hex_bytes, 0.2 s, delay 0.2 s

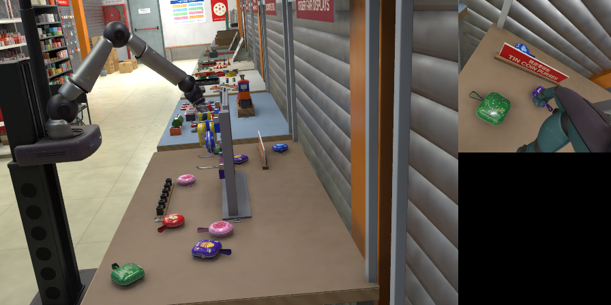R -119 505 1902, -12 99 -1, 93 11 -36, 84, tips 15 -3 124, 24 96 125, 7 96 125, -10 40 66, -22 39 60. Base. Camera 617, -3 30 95, 100 9 0

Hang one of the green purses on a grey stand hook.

8CC8238677DF7BB7EB1FC800800800800800800800800800800800800800800800800800800
